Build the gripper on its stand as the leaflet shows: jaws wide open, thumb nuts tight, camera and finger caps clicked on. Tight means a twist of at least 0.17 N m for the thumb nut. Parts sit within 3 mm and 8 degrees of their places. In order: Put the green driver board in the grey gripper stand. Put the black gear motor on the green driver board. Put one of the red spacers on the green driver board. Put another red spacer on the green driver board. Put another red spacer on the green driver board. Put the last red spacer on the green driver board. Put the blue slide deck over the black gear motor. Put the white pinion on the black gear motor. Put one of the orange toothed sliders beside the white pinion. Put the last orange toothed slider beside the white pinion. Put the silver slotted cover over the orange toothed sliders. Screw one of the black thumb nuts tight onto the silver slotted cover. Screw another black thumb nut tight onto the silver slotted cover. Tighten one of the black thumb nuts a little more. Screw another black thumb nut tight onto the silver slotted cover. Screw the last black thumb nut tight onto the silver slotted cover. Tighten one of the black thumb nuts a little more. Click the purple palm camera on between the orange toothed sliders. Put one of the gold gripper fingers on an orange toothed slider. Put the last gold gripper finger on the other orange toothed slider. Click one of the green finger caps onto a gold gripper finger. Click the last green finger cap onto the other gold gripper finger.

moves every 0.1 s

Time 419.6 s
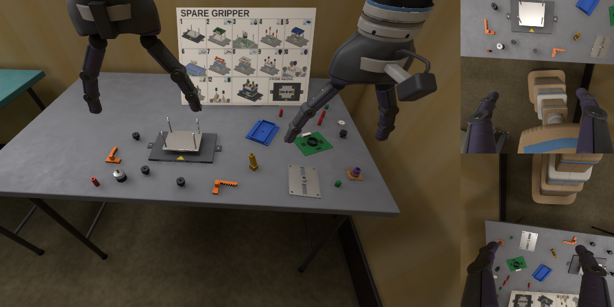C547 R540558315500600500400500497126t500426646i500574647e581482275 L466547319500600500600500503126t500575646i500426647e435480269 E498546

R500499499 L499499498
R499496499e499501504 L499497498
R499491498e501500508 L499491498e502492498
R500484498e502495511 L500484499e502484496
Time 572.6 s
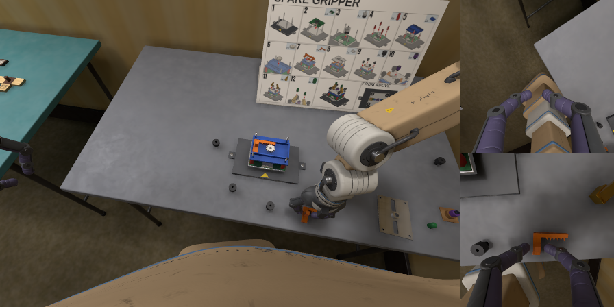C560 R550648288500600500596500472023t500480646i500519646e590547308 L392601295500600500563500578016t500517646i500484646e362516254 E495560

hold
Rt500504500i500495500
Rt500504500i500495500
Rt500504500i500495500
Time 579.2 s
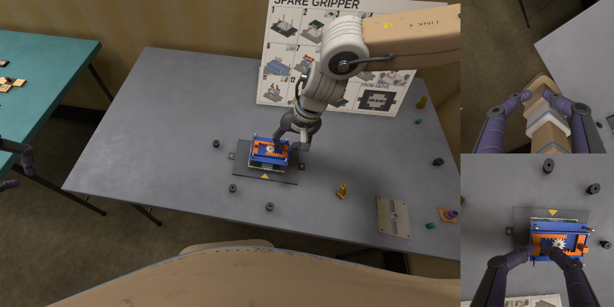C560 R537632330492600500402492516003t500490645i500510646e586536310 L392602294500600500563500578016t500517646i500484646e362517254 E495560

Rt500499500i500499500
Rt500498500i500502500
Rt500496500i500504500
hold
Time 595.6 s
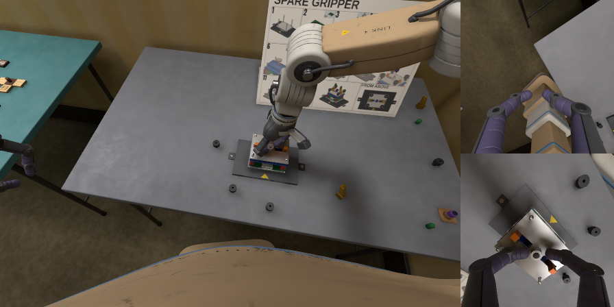C561 R527635330496600501418497443023t500480630i500519630e573537312 L392602294500600500563500578016t500517646i500484646e363517254 E495560

R501488499
R501479499
R501483499
hold
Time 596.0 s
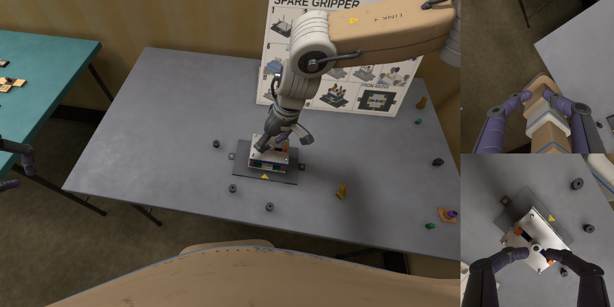C560 R527630330496600501418497443023t500480630i500519630e574534312 L392602294500600500563500578016t500517646i500484646e363517254 E495560

R501498499
hold
hold
Rt500494506i500506506
Rt500479515i500523516
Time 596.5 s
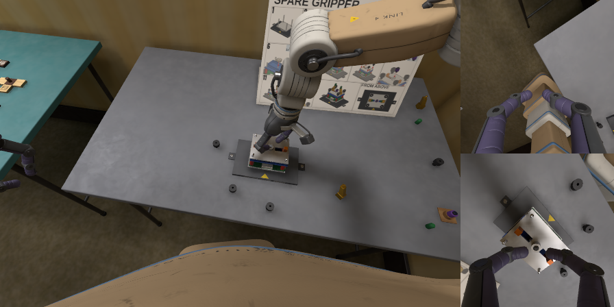C561 R527629330496600501418497443030t500476634i500523634e574533312 L392602294500600500563500578016t500517646i500484646e363517254 E495560

Rt500463516i500542516
Rt500456508i500546508
Rt500469501i500531501
Rt500477497i500515498
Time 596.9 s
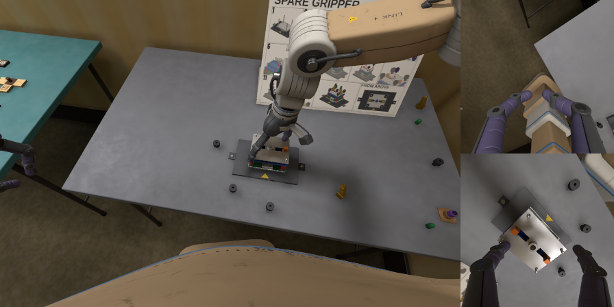C560 R526629330496600501418497443111t500444650i500571647e574533313 L392602295500600500563500578016t500517646i500484646e363517254 E495560

Rt500476495
Rt500475493
Rt500472491
Rt500470488
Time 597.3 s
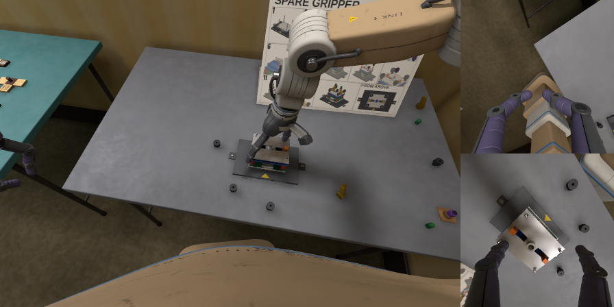C560 R526629329495600500418496443116t500441651i500574647e574534313 L393602295500600500563500578016t500517646i500484646e364517255 E495560

R508500503501498499500t500481492i500494500
R509492501501486498500t500495494i500488500
R508485497501473498500t500498496i500488500
R504485487500465499500t500503498i500489500
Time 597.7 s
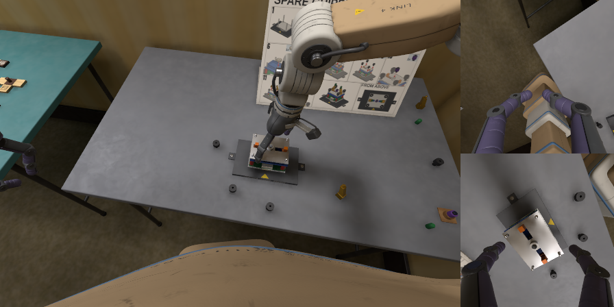C561 R527626328497600500434498425106t500438646i500561647e574530312 L393602295500600499563500578016t500517646i500484646e363517254 E495560

R500489478500463500500t500509500i500489500e497485498
R500493474500463499500t500508500i500489500
R501496474500464499500t500506500i500489500
R501499476500464499500t500505500i500489500
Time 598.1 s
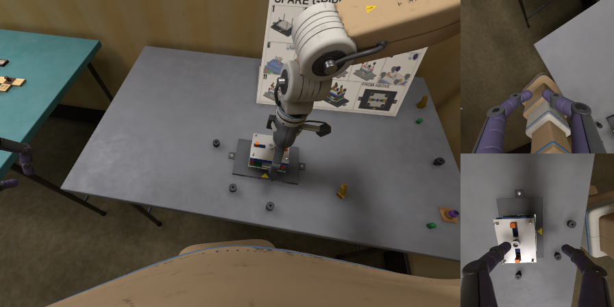C560 R527622318498600499482499402083t500448646i500548647e574524312 L392601294500600500563500578016t500517646i500484646e363517254 E495560

R502502476500464499500t500506500i500489500
R501504476500464500500t500507500i500488500
R500506476500464500500t500508500i500488500
R501509477500465500500t500508500i500488500
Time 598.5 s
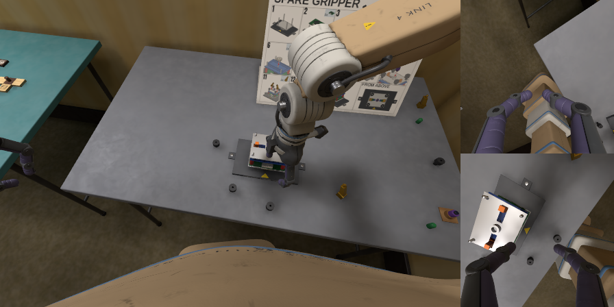C560 R527625309499600499533500405061t500457646i500534647e572524312 L392601294500600500563500578016t500517646i500484646e363516254 E495560

R501511478500465500500t500507500i500495500e490502501
R501512478501463500500t500511500i500494500
R501512480501464500500t500512500
R501514481501465500500t500502499i500495499
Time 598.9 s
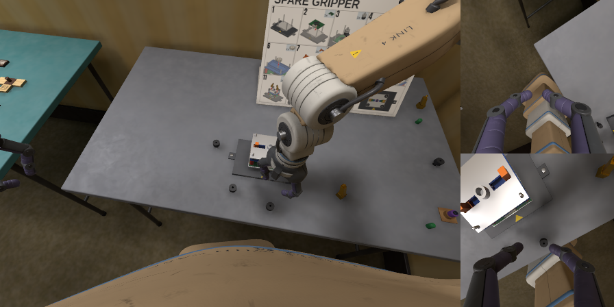C560 R527631301500600500575500434041t500470646i500527647e568526312 L392602295500600500563500578016t500517646i500484646e363517254 E495560

R501516482500464500500t500510497i500483495
R502518485500463500500t500506499i500493499
R501519489501465501500t500514497i500485495
R501519493501473501500t500499501i500509502
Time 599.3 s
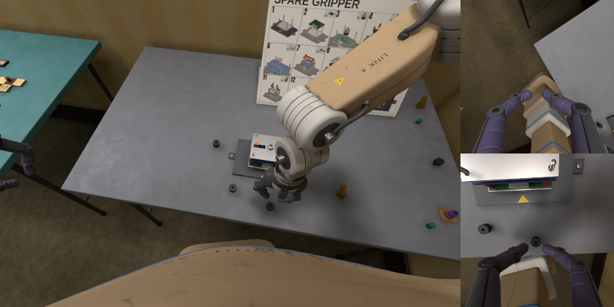C560 R527639295499600500598501479018t500480644i500514643e564531313 L392602295500600500563500578016t500517646i500484646e363517254 E495560

R501517495500481501500e502521500
R501510498500489500500t500494502e504517500
Re502506500
R501499499
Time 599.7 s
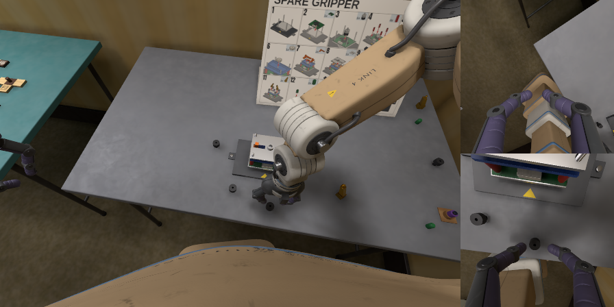C560 R527643295499600500600501492035t500474646i500526646e564538313 L392602295500600500563500578016t500517646i500484646e363517254 E495560

hold
hold
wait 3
R498504497
R496510495
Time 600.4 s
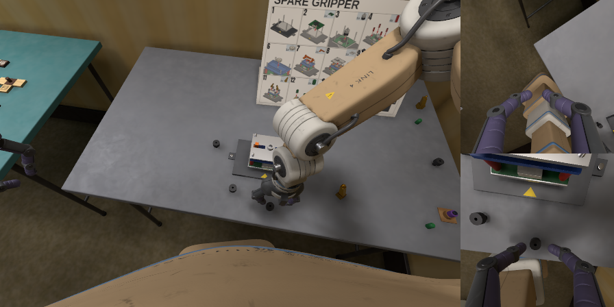C560 R526645294499600500600501492036t500474646i500526646e564538313 L392602295500600500563500578016t500517646i500484646e363517254 E495560

R496513496
R498511497e500515499
R500509498500500500500e504515499
R501506499e503511499
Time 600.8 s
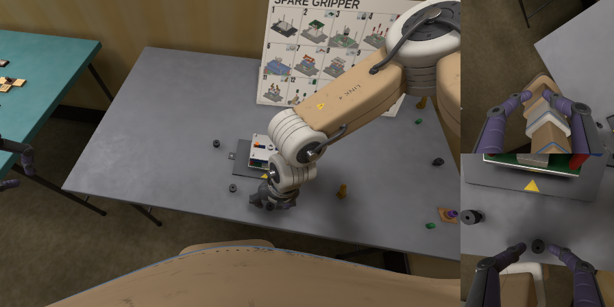C560 R526649293500600500600500492036t500474646i500526646e563544312 L392602295500600500563500578016t500517646i500484646e363517254 E495560

Re502507499
hold
R501499499
Rt500505500i500496500
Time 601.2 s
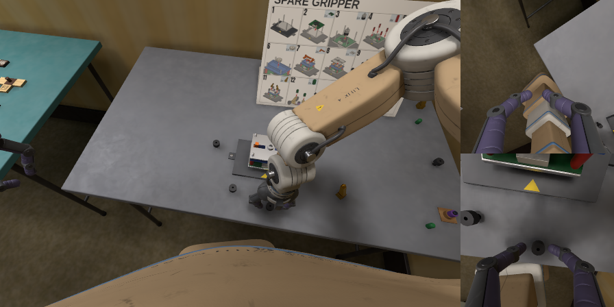C560 R526650294500600500600500492036t500474646i500526646e564546312 L392602295500600500563500578016t500517646i500484646e363517254 E495560

hold
R501499499t500505500i500496500
Rt500505500i500496500
Rt500505500i500496500
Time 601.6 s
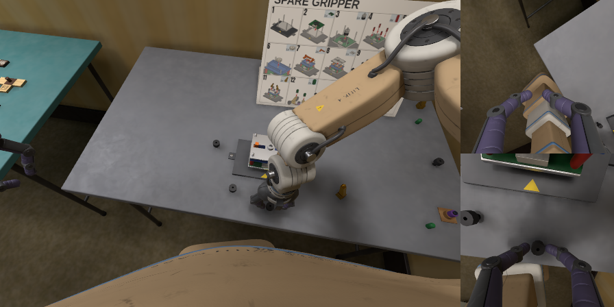C560 R526650294500600500600500492023t500481646i500521646e564546312 L392602295500600500563500578016t500517646i500484646e363517254 E495560

Rt500505500i500496500
Rt500505500i500496500
Rt500501500i500499500
Rt500506497i500490496
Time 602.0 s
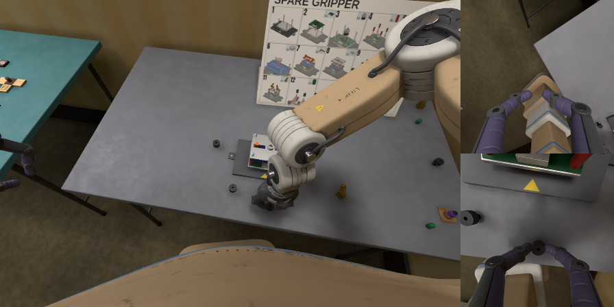C560 R526650293500600500600500492019t500484646i500519647e564546312 L392602295500600500563500578016t500517646i500484646e363517254 E495560

Rt500512494i500481492
Rt500516492i500475489
hold
hold
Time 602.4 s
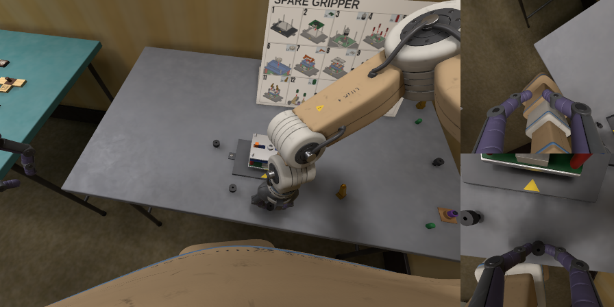C560 R526650294500600500600500492016t500486645i500517646e564546312 L392602295500600500563500578016t500517646i500484646e363517254 E495560

R502486502500497500500
R504474507500494500500t500515494
R508467518500489500500
R512466529500486500500
